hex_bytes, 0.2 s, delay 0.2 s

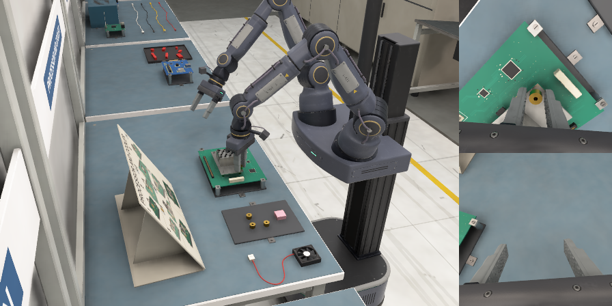R -119 792 1626, -50 77 -40, -63 0 78, 78. L 39 840 1302, 0 100 0, -55 0 -84, 24. Base. Camera 908, 0 52 86, 100 0 0

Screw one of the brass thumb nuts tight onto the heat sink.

8008008008008008004B17F78037FE800800800FEE800800800
